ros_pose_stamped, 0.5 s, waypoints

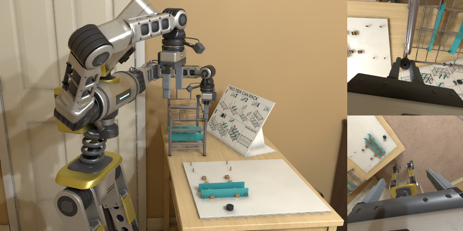R 327 -102 476, 0 0 -100, 0 -100 0, 110. L 302 493 211, 1 0 -100, -23 97 0, 24. Base. Camera 656 -1127 742, -29 91 -31, 95 31 1
right_pose: {position: {x: 0.3266, y: -0.1015, z: 0.4761}, orientation: {x: -1.000, y: 0.000, z: 0.000, w: 0.000}}
right_gripper: {position: 0.1100}
left_pose: {position: {x: 0.3020, y: 0.4934, z: 0.2108}, orientation: {x: -0.116, y: 0.993, z: 0.000, w: 0.003}}
left_gripper: {position: 0.0240}
base: {forward: 0.0000, left: 0.0000, turn_left: 0.000}

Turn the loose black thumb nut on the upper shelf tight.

right_pose: {position: {x: 0.3262, y: -0.1010, z: 0.4760}, orientation: {x: -1.000, y: 0.000, z: 0.000, w: 0.000}}
left_pose: {position: {x: 0.3020, y: 0.4934, z: 0.2128}, orientation: {x: -0.132, y: 0.991, z: -0.001, w: 0.003}}
left_gripper: {position: 0.0360}
